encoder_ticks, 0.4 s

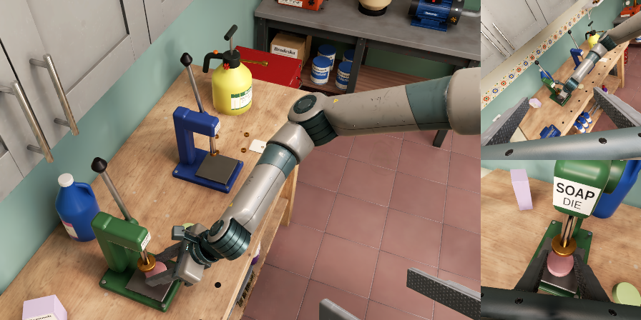R joints 46 43 -71 88 13 -65 -96, 745 -386 66, 64 -29 -71, -41 -91 0, 51. L joints 64 26 -28 138 -101 88 6, 478 2 557, 32 -80 -50, -94 -19 -29, 128. Torso joints 800. Camera 685 183 1031, -17 -66 -73, -97 26 0
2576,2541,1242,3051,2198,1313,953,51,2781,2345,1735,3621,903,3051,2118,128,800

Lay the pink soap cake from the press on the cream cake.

2536,2615,1245,3256,2174,1193,1008,41,2781,2345,1735,3621,903,3051,2119,128,800
